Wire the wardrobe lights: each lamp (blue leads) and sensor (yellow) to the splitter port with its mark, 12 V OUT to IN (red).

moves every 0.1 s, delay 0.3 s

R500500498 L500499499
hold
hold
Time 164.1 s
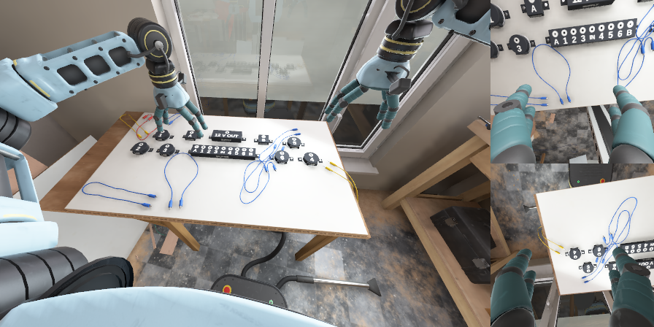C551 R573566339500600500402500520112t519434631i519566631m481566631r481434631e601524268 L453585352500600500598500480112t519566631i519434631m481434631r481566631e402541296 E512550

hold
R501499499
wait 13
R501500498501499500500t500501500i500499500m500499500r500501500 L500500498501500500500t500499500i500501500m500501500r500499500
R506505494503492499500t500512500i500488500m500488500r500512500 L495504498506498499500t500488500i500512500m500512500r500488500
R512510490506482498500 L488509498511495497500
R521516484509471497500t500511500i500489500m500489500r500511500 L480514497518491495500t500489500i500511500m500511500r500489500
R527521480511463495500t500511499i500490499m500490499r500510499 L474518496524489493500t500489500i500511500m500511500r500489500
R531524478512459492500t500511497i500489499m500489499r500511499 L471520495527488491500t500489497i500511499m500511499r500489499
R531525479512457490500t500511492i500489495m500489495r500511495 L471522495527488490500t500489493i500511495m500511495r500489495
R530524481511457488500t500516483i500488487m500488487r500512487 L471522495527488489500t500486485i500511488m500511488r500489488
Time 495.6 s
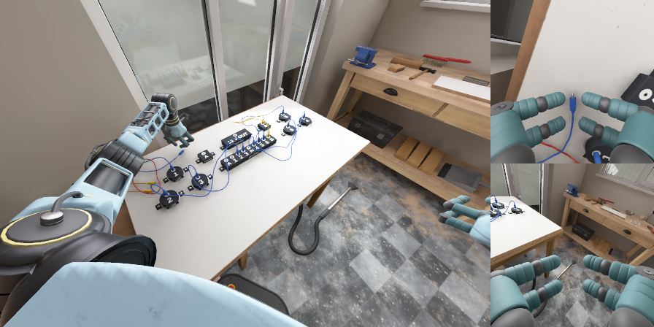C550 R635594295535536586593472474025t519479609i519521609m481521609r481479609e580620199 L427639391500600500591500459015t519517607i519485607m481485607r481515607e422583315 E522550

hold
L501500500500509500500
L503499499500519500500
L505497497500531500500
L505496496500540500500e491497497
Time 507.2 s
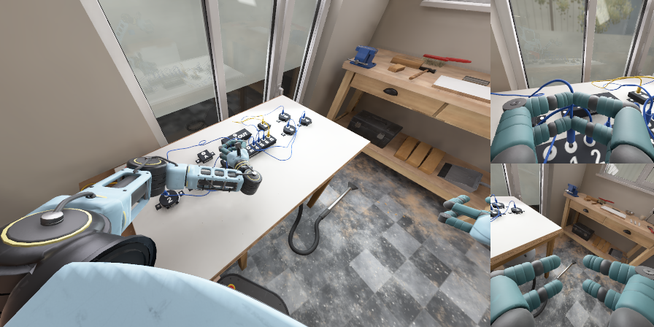C550 R635594295535536586593472474025t519479609i519521609m481521609r481479609e580620199 L486624378462505592593500538000t519506609i519495609m481493608r481505608e436594313 E522550

L498506503
L498505503
L498505502
L499505501
L500504499
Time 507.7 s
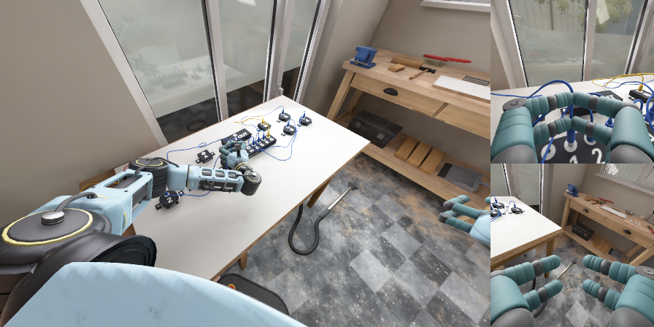C550 R635594295535536586593472474025t519479609i519521609m481521609r481479609e580620199 L485627379462505592593500538000t519506609i519495609m481492608r481505608e437595313 E522550

L500503497t500492494i500511491m500510492r500490492
L500503495t500491493i500513489m500512490r500488490
L501503495t500490491i500515487m500514488r500486487
Lt500488490i500516485m500516486r500485485
L500503498t500487489i500518483m500517484r500483483
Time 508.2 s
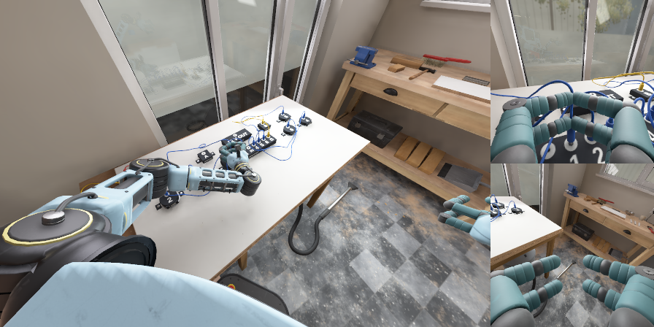C550 R635594295535536586593472474025t519479609i519521609m481521609r481479609e580620199 L485627379462505592593500538000t519506609i519495609m481492608r481505609e437595313 E522550

Lt500487488i500518482m500518482r500482482
hold
hold
L500505499
L500508498
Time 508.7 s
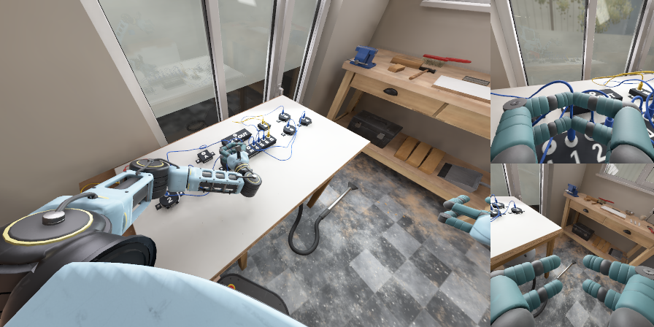C550 R635594295535536586593472474025t519479609i519521609m481521609r481479609e580620199 L485627378462504593593500538000t519505609i519495608m481492609r481505609e437596313 E522550

L499511498
L499513498
L499515499
L500514500r500482481
L499514500
hold
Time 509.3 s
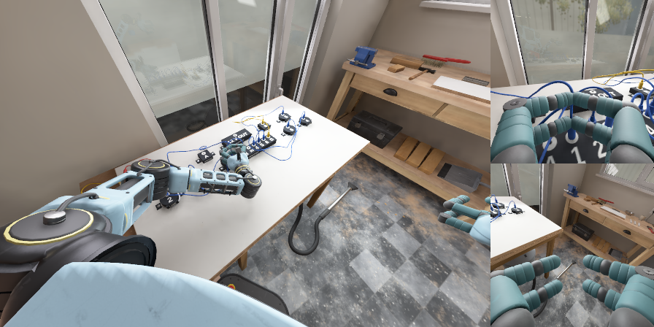C550 R635594296535536586593472474025t519479609i519521609m481521609r481479609e580620200 L486629378462504592593499538000t519505609i519495608m481492609r481505609e438597313 E522550

hold
hold
L499507501
L499501501
L499500501t500492492i500512488m500513487r500488487
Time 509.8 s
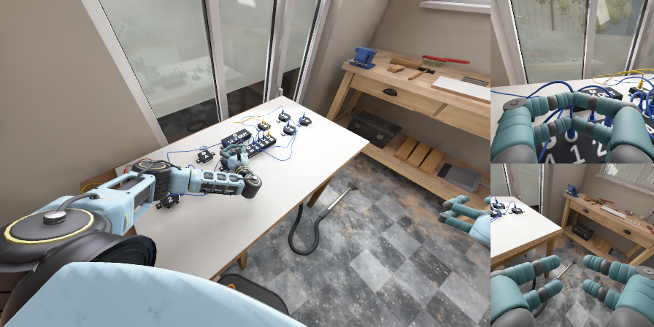C550 R635594296535536586593473474025t519479609i519521609m481521609r481479609e580620200 L486629379462504592593499538000t519505609i519495608m481492609r481505609e438597313 E522550

Lt500502498i500500497m500502496r500500496
Lt500509501i500491501m500494500r500509500
Lt500510501i500489502m500492501r500510501
Lt500508501i500489502m500491502r500510502
L499501500t500506501i500495501m500496501r500505501
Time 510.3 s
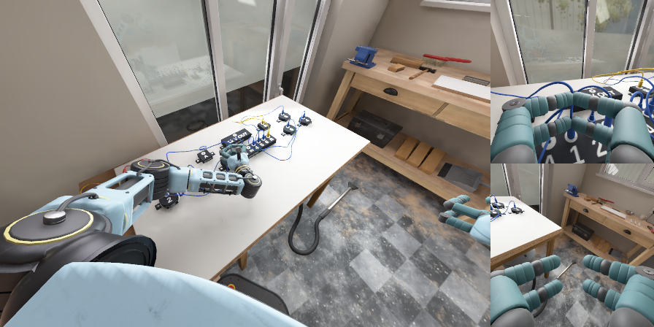C550 R635594295535536586593472474025t519479609i519521609m481521609r481479609e580620199 L486629378462505593593500538000t519509608i519493607m481492607r481507607e437596312 E522550

Li500499500
Lt500505500i500498500m500497500r500503500
L500500497t500505500
L502499492t500507500i500495500m500495500r500505500
L505498485e505500501
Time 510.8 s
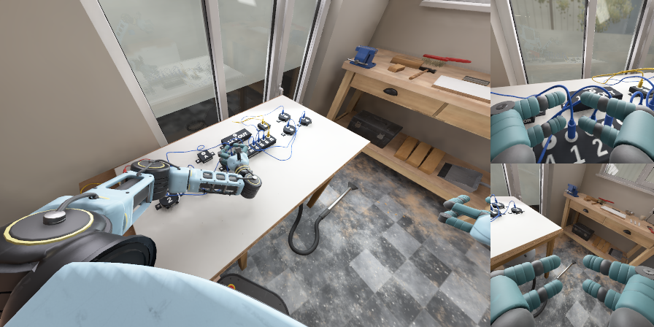C550 R635594295535536586593472474025t519479609i519521609m481521609r481479609e580620199 L486629377462505593593500538017t519517609i519484609m481485609r481516609e437596312 E522550

L508497479t500504500
L510494476t500499500
L509493477500499500500t500497500
L506495484
Lt500498500
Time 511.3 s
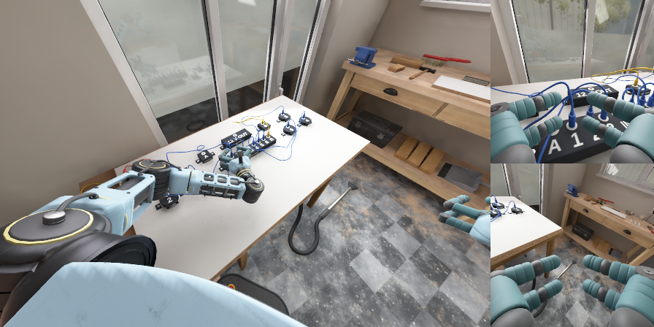C550 R635594295535536586593472474025t519479609i519521609m481521609r481479609e580620199 L488628370463505593593500537029t519525609i519479610m481479609r481521609e438597312 E522550

hold
hold
L499488499497500494500
L498475497493499487500
L491464494489498479500
